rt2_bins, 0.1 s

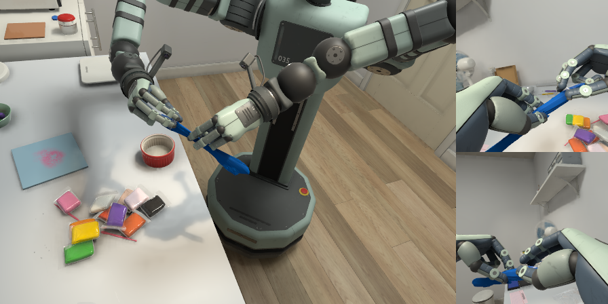R 581 -130 271, 13 95 -29, 86 4 51, 4, tips 14 31 104, 19 46 104, 5 49 106, -8 35 50. L 587 -78 252, 23 -63 -74, -95 4 -32, 0, tips 14 -34 104, 21 -47 106, 3 -44 106, -8 -36 47. Camera 950 95 623, -68 -21 -70, -40 91 11

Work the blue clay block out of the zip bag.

0 128 126 129 128 128 128 255 128 128 128 128 128 128 128 128 128 128 128 128 128 128 128 128 128 128 255 128 128 128 128 128 128 128 128 128 128 128 128
